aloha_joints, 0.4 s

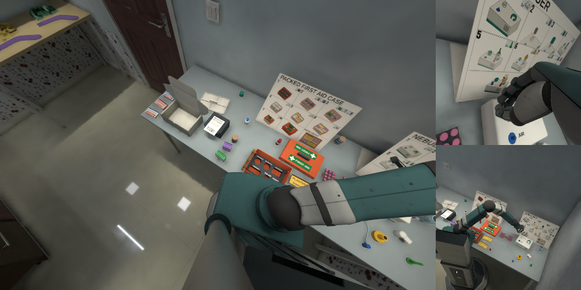R joints 63 40 103 3 0, 343 -525 141, -2 4 -100, 45 -89 -4, 7, tips 15 35 124, 23 54 125, 6 59 125. Torso joints 694. Base. Camera -3 190 822, 38 12 -92, 29 -96 0
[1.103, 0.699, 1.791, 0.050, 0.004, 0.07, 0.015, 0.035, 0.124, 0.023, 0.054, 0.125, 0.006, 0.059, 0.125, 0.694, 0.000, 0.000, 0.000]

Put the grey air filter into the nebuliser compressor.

[1.166, 0.805, 1.658, 0.073, 0.001, 0.00, 0.015, 0.047, 0.120, 0.022, 0.049, 0.123, 0.006, 0.051, 0.121, 0.694, 0.000, 0.000, 0.000]
